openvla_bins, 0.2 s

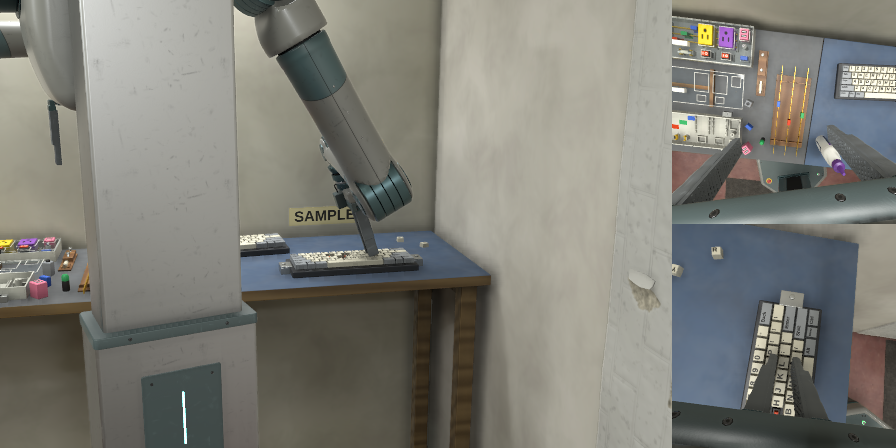R 83 59 1827, 30 91 28, 21 23 -95, 21. L -547 -150 1716, 0 97 23, 89 -11 44, 128. Base. Camera 1334, 0 -97 -24

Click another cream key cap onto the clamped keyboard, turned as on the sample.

128 128 128 128 128 128 61 128 128 128 128 128 128 255 128 128 128
